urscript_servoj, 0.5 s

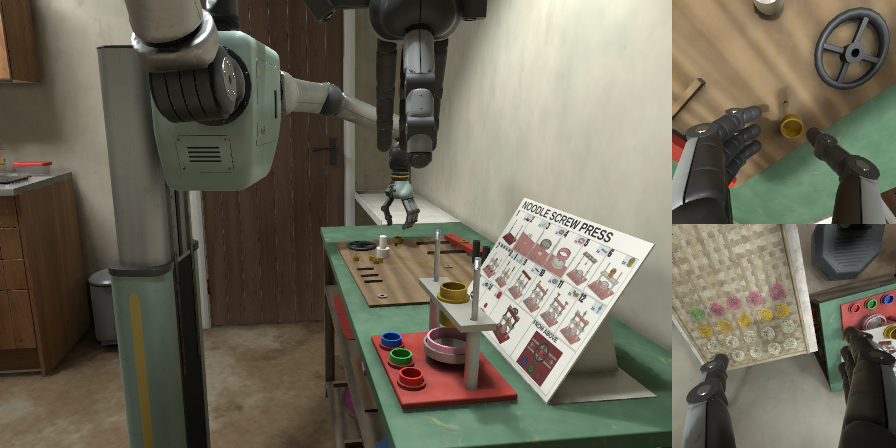R joints 4 138 -11 103 -73 46 13, 376 -544 442, 0 0 -100, 0 100 0, 126, tips 0 -75 145, 23 74 147, 0 74 147, -23 74 147. L joints 93 73 -120 58 -67 15 45, 433 691 91, -1 -1 -100, -84 54 0, 52, tips 0 35 145, 23 -34 147, 0 -34 146, -23 -34 146. Torso joints 755. Base. Camera 341 -999 469, -7 97 -22, 100 7 -1
servoj([0.0762, 2.4101, -0.1860, 1.7893, -1.2684, 0.7955, 0.2300]) # right
rq_move(0) # right
set_thumb([0.000, -0.075, 0.145]) # right
set_index([0.023, 0.074, 0.147]) # right
set_middle([0.000, 0.074, 0.147]) # right
set_ring([-0.023, 0.074, 0.147]) # right
servoj([1.6218, 1.2753, -2.0998, 1.0111, -1.1685, 0.2643, 0.7851]) # left
rq_move(150) # left
set_thumb([0.000, 0.035, 0.145]) # left
set_index([0.023, -0.034, 0.147]) # left
set_middle([0.000, -0.034, 0.146]) # left
set_ring([-0.023, -0.034, 0.146]) # left
set_torso([0.755])
set_base([0.000, 0.000, 0.0000])

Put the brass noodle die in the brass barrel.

servoj([0.0774, 2.4152, -0.1864, 1.7861, -1.2719, 0.8018, 0.2244]) # right
servoj([1.5243, 1.1734, -2.1463, 0.7656, -1.0997, 0.4141, 0.7002]) # left
rq_move(149) # left
set_thumb([0.000, 0.036, 0.145]) # left
set_index([0.023, -0.033, 0.147]) # left
set_middle([0.000, -0.034, 0.147]) # left
set_torso([0.751])
set_base([0.000, 0.000, 0.0004])
